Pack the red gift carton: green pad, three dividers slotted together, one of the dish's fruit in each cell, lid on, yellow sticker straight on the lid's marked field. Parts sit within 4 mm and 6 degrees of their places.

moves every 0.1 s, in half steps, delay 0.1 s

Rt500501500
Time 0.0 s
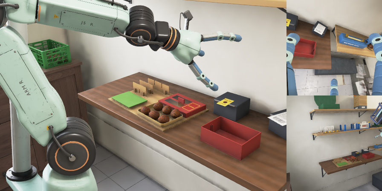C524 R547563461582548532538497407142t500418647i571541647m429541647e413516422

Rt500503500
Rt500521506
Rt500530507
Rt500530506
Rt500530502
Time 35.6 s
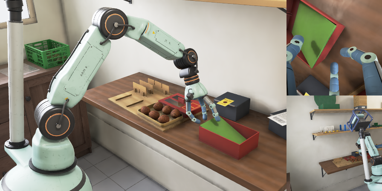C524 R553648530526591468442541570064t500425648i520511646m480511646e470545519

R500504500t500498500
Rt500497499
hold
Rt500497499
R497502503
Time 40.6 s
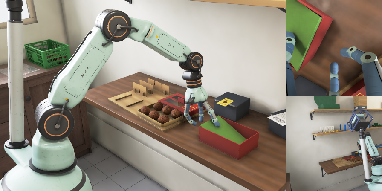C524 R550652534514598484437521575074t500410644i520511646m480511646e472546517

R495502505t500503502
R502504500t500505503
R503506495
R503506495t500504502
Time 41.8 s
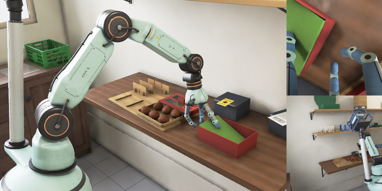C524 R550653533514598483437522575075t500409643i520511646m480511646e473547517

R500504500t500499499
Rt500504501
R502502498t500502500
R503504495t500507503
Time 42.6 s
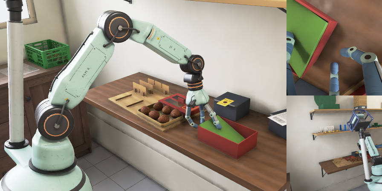C524 R551654532514598483437522575075t500409643i520511646m480511646e474547517

R503506495
Rt500505503
hold
hold
R503498497t500505503
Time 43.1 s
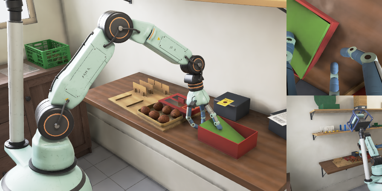C524 R552654532515597483437523575075t500410644i520511646m480511646e474548516

R503490495t500506503
R497486503
R491482512t500503501
R481482525t500498498
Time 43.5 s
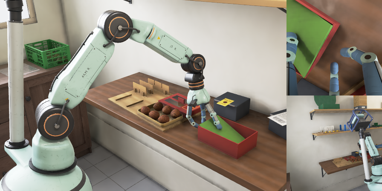C524 R552652532514598483437522575071t500414646i520511646m480511646e473547516

R476484530
R479492525
R486500518t500499500
R492508510t500501501
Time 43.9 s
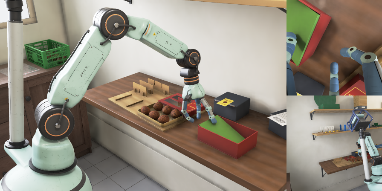C524 R547649537514598483437521575073t500413644i520511646m480511646e470545517

R497510505t500501501
Rt500500501
R502506498t500502501
R503506495500500502500
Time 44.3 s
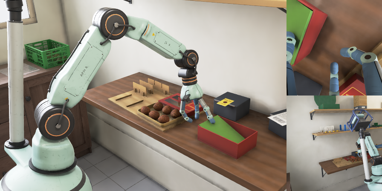C524 R546650538514598483437522575074t500410644i520511646m480511646e470545518

R503506495
R505506495t500506502
Rt500506503
R503506495t500506503
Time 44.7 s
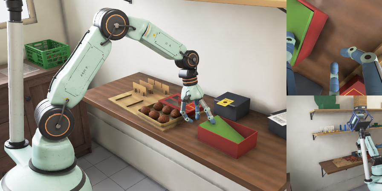C524 R547651538514598483437522575074t500410644i520511646m480511646e470545518

R503506495
R503506495
Rt500505503
hold
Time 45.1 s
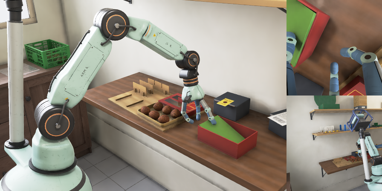C524 R548651537514597482438523575073t500412644i520511646m480511646e471546518

Rt500504502
Rt500514505i518511502m482510502
R502502498t500524501i542524500m459524500
R502498498t500515502i549528500m451528500
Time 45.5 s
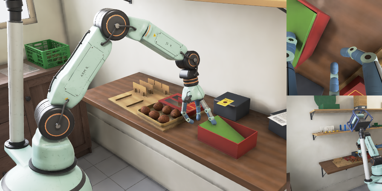C524 R548651537514597482438523575076t500412645i522513647m478513647e471546518

R502492498t500510501
R502482498t500506502i519511497m481511497
R502462498t500503502
R503448495503502503500t500497501
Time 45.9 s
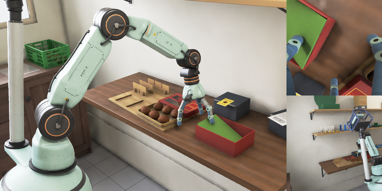C524 R548649536514598483437522575140t500426647i569540648m431540647e470545517

R516448480512504508500t500493500
R530456462519506512500t500492499
R539472448524506517500
R543484443527508519500t500497499
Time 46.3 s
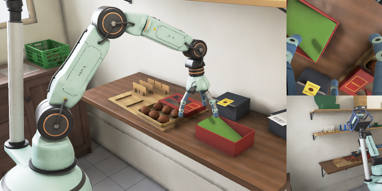C524 R552637531506600493439510578142t500420647i571541647m429541646e472544511

R543490443529508518500
R543490443529508518500
R543492443527508519500
R541492444527508519500
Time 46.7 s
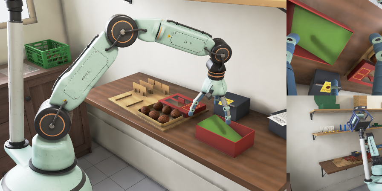C524 R560635521493599511443487581142t500418646i571541647m429541646e481550504

R541498446526508517500
R538506448526508517500
R525524464517506513500
R513538483508504506500
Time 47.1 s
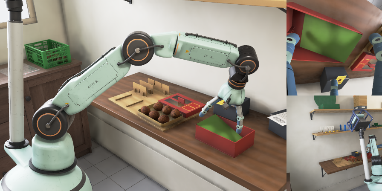C524 R569635508480593532452462579142t500418646i571541647m429541646e496566492

R503534497
R500524500
hold
R500504500
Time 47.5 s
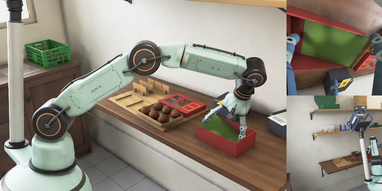C524 R570641508479592534454460579142t500418646i571541647m429541646e498568491

hold
hold
R495496505
R489492515
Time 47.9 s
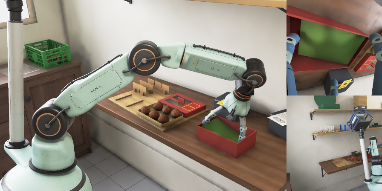C524 R570641508479592534454460579142t500418646i571541647m429541646e497568492

R477488536
R464482557
R455480574
R454482578
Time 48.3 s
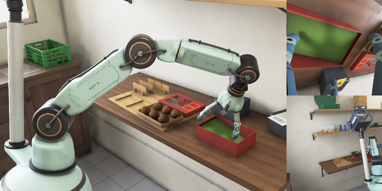C524 R565639515479592534454460579142t500418646i571541647m429541646e493562496

R454484576
R457488571
R462496558
R467504544
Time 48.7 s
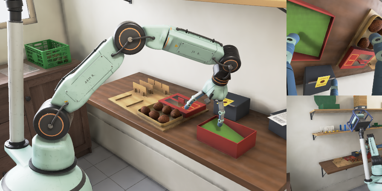C524 R554636533480592534454461579142t500418646i571541647m429541646e483552504

R478508530
R486508518
R494504510
hold
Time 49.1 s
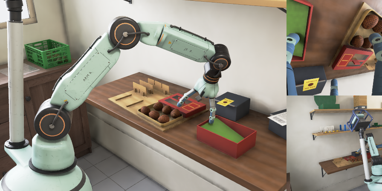C524 R549637539479592534454460579142t500418646i571541647m429541646e481550506

hold
hold
R498502500
R498506500
R498508500
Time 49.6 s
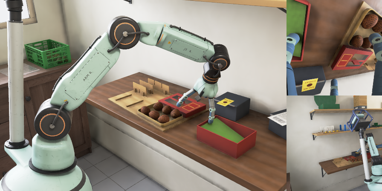C524 R549637539479592534454460579142t500418646i571541647m429541646e481550506

R500508500
R502506500
R503506497
R505508495
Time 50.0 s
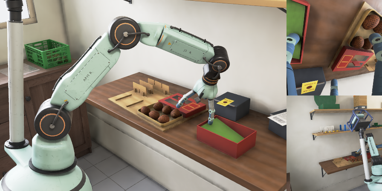C524 R549639539479592534454460579142t500418646i571541647m429541646e482551506

R505508495
R503508495
R501508496
R502508498
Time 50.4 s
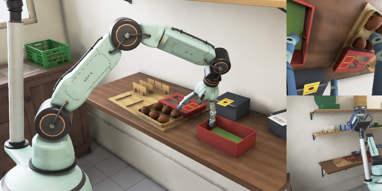C524 R550641538479592534454460579142t500418646i571541647m429541646e483552506

R502508498
R502508500
R502510500
R500508500
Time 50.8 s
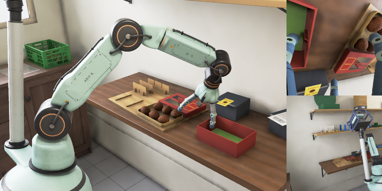C524 R550642537479592534454460579142t500418646i571541647m429541646e483552506

R500504500
hold
hold
R503472495t500513500i490494500m511494500
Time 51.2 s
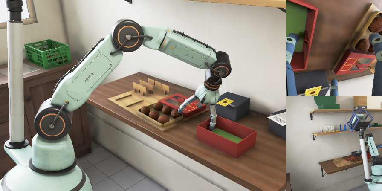C524 R550643537479592534454460579142t500418646i571541647m429541646e484553506

R505444495502500498500
R501430504501506494500t500512500i491495500m510494500
R494434518498516490500t500507499i491495499m509495499
R486456536496524484500t500505500i491495500m510494500
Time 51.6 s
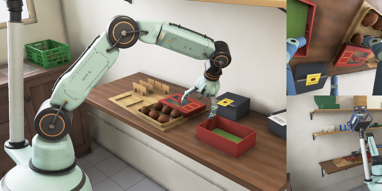C524 R551630538485593535457462582120t500432647i559534647m442534647e477547506

R479484550498528480500t500505500i491495500m510494500
R474496557497530478500t500506500i490494500m511494500
R474500555497532478500t500507500i490494500m510494500
R472500558498532480500t500508500i490494500m510494500
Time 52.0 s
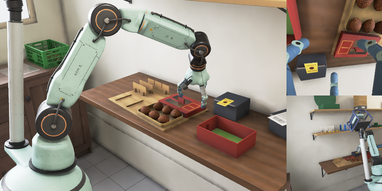C524 R546628550508594534470470591096t500440646i547527647m454526647e463538508

R471498562499532480500t500508500i490494500m510494500
R470500568500534482500t500508500i490494500m510494500
R469502571501534487500t500508500i490494500m510494500
R469502579505534493500t500509500i489494500m510494500
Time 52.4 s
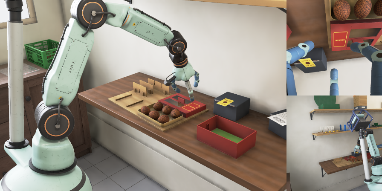C524 R540628564528592529490473596072t500449646i536521647m465520647e453533511

R466504586509536496500t500512500i489494500m511494500
R463504588513534503500t500512500i489494500m510494500
R464504586516532509500t500512500i495497500m505498500
R466504586517530513500t500512500i495497500m504498500
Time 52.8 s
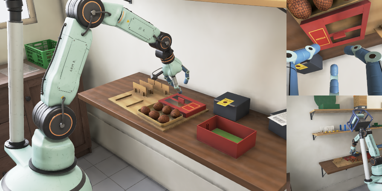C524 R533629580534590528512466593048t500461647i526515647m475514647e451533515

R465506588518530514500t500512500
R465508588518528516500t500501499i494497498m505497498
R467508588517528521500t500504498i490495496m509495496
R467506588514526524500t500502499i498499499m502499499
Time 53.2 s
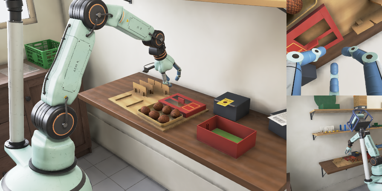C524 R524630602530590532539458582033t500471646i519511646m481511645e453538523

R468508585510524526500t500507499i495497498m504497499
R468510583509522531500t500509498i493495497m507496497
R471510578507520531500t500510497i490494495m510494495
R472508576506518534500t500498502i506504503m494503503
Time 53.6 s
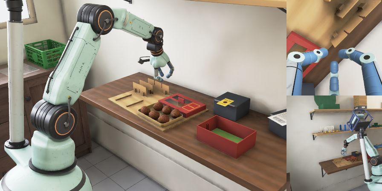C524 R518632618518593533558463572019t500479644i514508643m486508643e456543531

R474510576504518534500i510506504
R478522575503516532500
R485532571505514530500
R497542552504510520500m498501500
